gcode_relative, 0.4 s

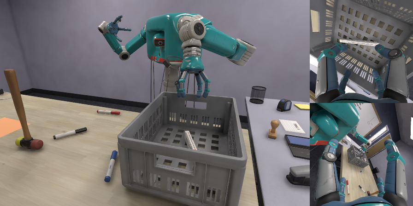R 335 -80 1204, -36 93 -7, 93 36 9, 126, tips 0 -73 123, 72 0 123, 0 72 123, -72 0 123. L 273 667 970, 15 30 -94, 44 -87 -21, 85, tips 0 49 123, 49 0 123, 0 -49 123, -49 0 123. Camera 616 1168 1169, -35 -86 -36, -92 38 -2

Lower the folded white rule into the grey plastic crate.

T2 G91 G1 X-3.3 Y-6.6 Z49.7 A0.0 B0.0 C0.0 S85.5
